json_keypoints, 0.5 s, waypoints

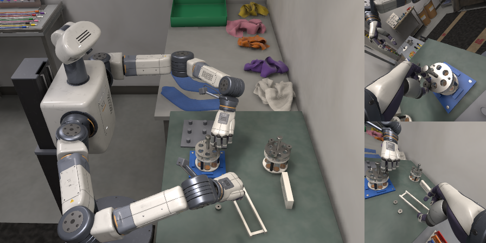R 559 -375 183, 0 31 -95, 82 55 18, 23, tips 15 20 124, 15 73 125, 7 44 74, -10 40 66, -22 39 59. L 549 -94 112, 0 0 -100, 30 95 0, 0, tips 7 -36 125, 26 -58 125, 7 -44 72, -10 -41 64, -21 -40 57. Camera 495 -1082 1069, -6 76 -65, 100 4 -4
{"right": {"points": [558.8, -411.5, 297.2, 541.4, -386.6, 179.1, 576.9, -363.0, 186.8], "thumb": [15.2, 20.0, 124.4], "index": [15.1, 72.9, 125.4], "middle": [6.6, 43.9, 73.8], "ring": [-10.1, 40.2, 65.7], "little": [-21.6, 39.2, 59.4]}, "left": {"points": [549.2, -93.4, 231.9, 552.2, -84.3, 111.8, 546.0, -103.6, 111.9], "thumb": [6.8, -35.6, 124.8], "index": [25.7, -57.6, 125.3], "middle": [7.0, -44.3, 72.2], "ring": [-9.6, -41.5, 64.2], "little": [-21.1, -40.0, 57.1]}}

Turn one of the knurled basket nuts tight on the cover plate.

{"right": {"points": [559.1, -411.6, 297.1, 541.5, -386.9, 178.9, 577.3, -363.0, 186.7], "thumb": [15.2, 20.1, 124.4], "index": [14.8, 73.3, 125.9], "middle": [6.6, 43.9, 73.9], "ring": [-10.2, 40.7, 66.2], "little": [-21.5, 38.8, 59.4]}, "left": {"points": [549.6, -93.8, 231.4, 554.4, -79.3, 111.3, 544.7, -109.4, 111.5], "thumb": [10.9, -27.7, 124.0], "index": [19.6, -66.2, 125.4], "middle": [6.9, -44.3, 72.3], "ring": [-9.7, -41.5, 64.4], "little": [-21.7, -40.1, 56.2]}}
